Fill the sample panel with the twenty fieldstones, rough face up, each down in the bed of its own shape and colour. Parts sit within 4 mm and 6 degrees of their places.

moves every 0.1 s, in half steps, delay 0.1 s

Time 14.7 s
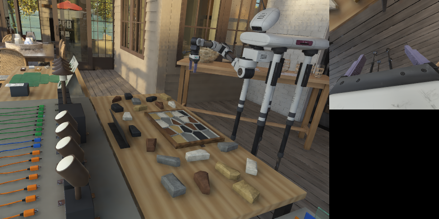C520 R566586719501600500480500598110e634541775

hold
B502502501
B506506503
B513512506
B520518509
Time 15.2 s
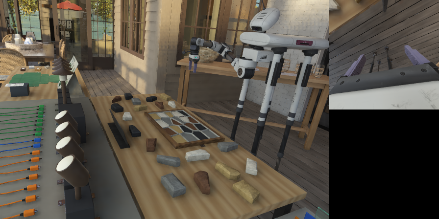C520 R564586715500600500480500598110e632542772

B526524512
B531529515
B536534517
B541537519
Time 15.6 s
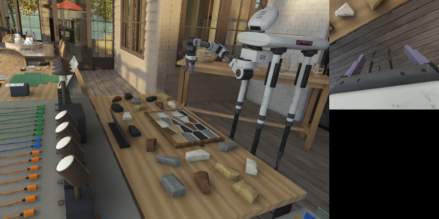C520 R554586695500600500476500597110e620541754

B544541520
B546543522
B547545523
B548545523
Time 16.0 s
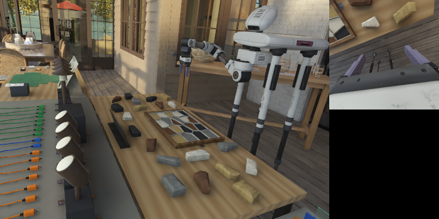C520 R540586663501600500470500595110e602541727

B548545522
B547543522
B544541521
B541539520
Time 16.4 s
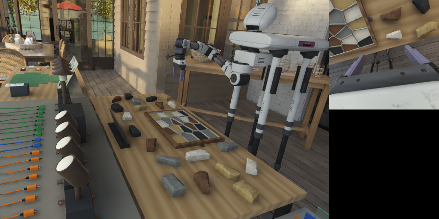C520 R529586633501600500464500593110e590541704

B537535518
B533531515
B527525513
B521520510
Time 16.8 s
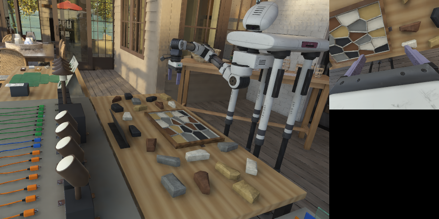C520 R521587605501600500459500591110e576541675

B515514507
B509508504
hold
hold
